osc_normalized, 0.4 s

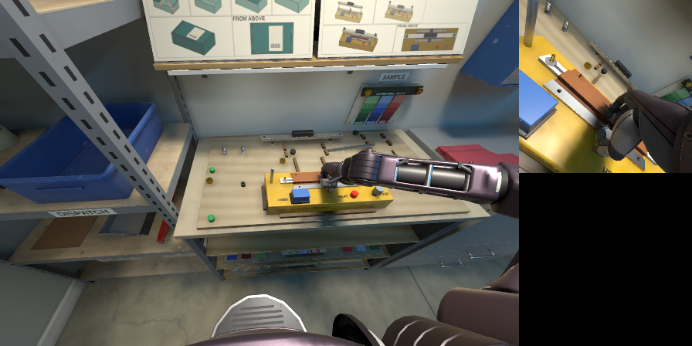R 462 -250 87, -1 -3 -100, 100 -1 -1, 11, tips 15 23 91, 15 56 91, 5 37 61, -8 34 52, -17 32 48. Base. Camera 129 -8 543, 66 -4 -75, -7 -100 0

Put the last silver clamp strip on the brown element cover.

[0.003, 0.000, 0.093, 0.000, 0.000, 0.000, 0.72, 0.000, 0.000, 0.000, 0.000, 0.000, 0.000, 0.000, 0.000, 0.000, 0.000, 0.000, 0.009, -0.002, 0.000, 0.006, 0.000, 0.000, 0.000]
